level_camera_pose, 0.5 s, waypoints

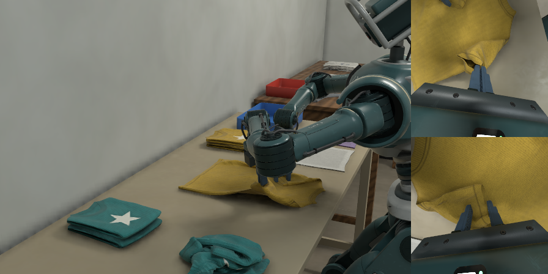R 264 658 1625, 1 100 0, -97 0 -23, 34. L 173 583 1423, 14 95 28, 46 18 -87, 2. Base. Camera 676, 0 30 95, 100 0 0
R566665656501600500403500477034 L543646606514595528546518413002 B500500500

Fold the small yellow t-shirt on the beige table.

R568665657500600499403500477012 L543646606513596526547517413002
